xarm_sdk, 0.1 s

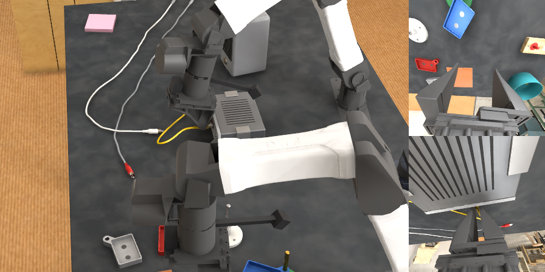R 419 -180 39, 22 3 -97, -14 99 -1, 10. L 399 292 115, 0 0 -100, -2 100 0, 75. Camera 459 974 1023, -3 -75 -66, -100 3 1
right.set_servo_cartesian([419.2, -180.3, 39.4, -179.7, 12.9, -171.9])
right.set_gripper_position(108)
left.set_servo_cartesian([399.0, 291.5, 114.5, -179.9, -0.2, -178.8])
left.set_gripper_position(850)

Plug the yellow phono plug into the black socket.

right.set_servo_cartesian([419.1, -180.3, 39.2, -179.7, 12.9, -171.8])
right.set_gripper_position(313)
left.set_servo_cartesian([399.0, 291.4, 114.6, -179.9, -0.2, -178.8])
